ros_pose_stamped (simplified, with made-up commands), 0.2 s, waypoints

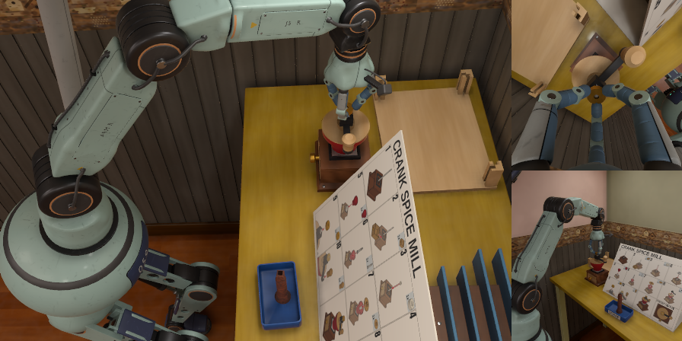R 493 230 1013, 0 0 -100, -95 -30 0, 22, tips 0 -19 146, 16 9 146, -18 10 146. Base. Camera 484 -588 1925, -14 57 -81, 99 12 -8
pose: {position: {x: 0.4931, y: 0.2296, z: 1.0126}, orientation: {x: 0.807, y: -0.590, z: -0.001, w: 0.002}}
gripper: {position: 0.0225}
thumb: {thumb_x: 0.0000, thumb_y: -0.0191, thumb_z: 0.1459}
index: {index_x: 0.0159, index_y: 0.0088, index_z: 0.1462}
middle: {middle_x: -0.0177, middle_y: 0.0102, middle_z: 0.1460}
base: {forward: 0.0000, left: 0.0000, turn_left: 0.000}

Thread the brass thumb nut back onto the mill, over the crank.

pose: {position: {x: 0.4936, y: 0.2305, z: 1.0086}, orientation: {x: 0.807, y: -0.590, z: -0.002, w: 0.001}}
gripper: {position: 0.0075}
thumb: {thumb_x: 0.0000, thumb_y: -0.0010, thumb_z: 0.1366}
index: {index_x: -0.0076, index_y: -0.0038, index_z: 0.1309}
middle: {middle_x: 0.0055, middle_y: -0.0032, middle_z: 0.1316}
